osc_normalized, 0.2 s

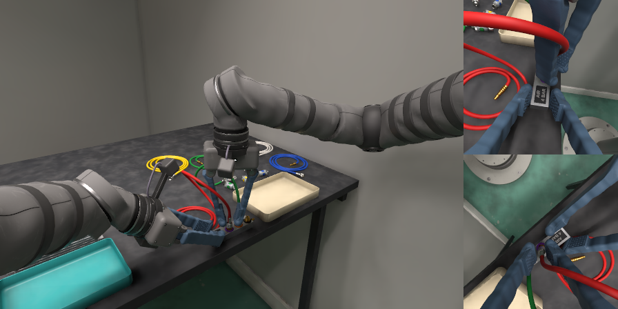R 474 -234 51, 0 0 -100, 81 58 0, 14. L 500 -201 25, -31 -75 -59, -92 38 0, 27. Camera 234 183 396, 46 -80 -39, -86 -50 1

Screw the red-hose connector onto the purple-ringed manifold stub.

[0.000, 0.000, 0.000, -0.005, -0.003, -0.029, 0.99, 0.000, 0.000, 0.000, 0.000, 0.000, 0.000, 0.73]
